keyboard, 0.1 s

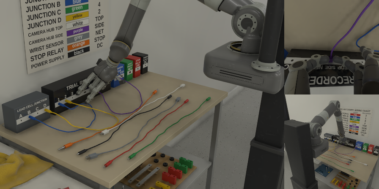R -202 707 1669, -45 87 21, -51 -5 -86, 9, tips 0 -19 159, 30 95 176, 0 13 162, -30 95 176. Base. Camera 761, 1 40 92, 100 -3 0

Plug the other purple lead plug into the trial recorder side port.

> a2 w1 x9
